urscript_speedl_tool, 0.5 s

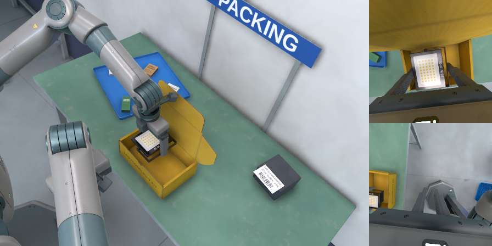R -147 768 342, 5 100 -5, -73 0 -69, 26. L -2 912 657, 10 99 9, 68 0 -73, 107. Base. Camera 1827, 9 77 63, 99 -12 0

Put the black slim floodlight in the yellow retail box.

speedl(in_tool([0.000, 0.000, 0.000, 0.00, 0.00, 0.00]), a=5) # right
rq_move(203) # right
speedl(in_tool([-0.011, -0.001, 0.101, 0.00, 0.00, 0.00]), a=5) # left
rq_move(47) # left
set_base([0.000, 0.000, 0.000])
